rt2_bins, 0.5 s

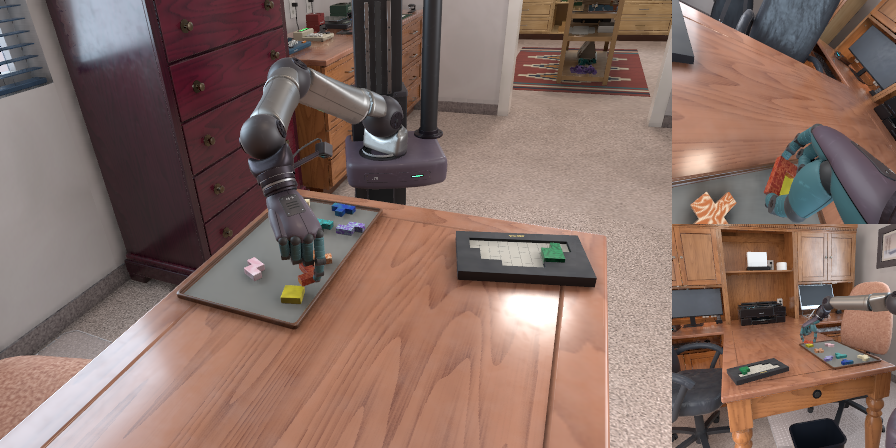R 709 -185 56, 0 0 -100, 89 46 0, 32, tips 15 14 124, 15 77 125, 6 45 63, -10 41 57, -22 41 51. Camera 1424 -113 550, -87 -2 -50, 1 100 -6

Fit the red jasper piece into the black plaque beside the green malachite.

0 112 218 133 127 128 169 209 128 128 128 128 128 128 128 128 128 128 129 127 128 128 128
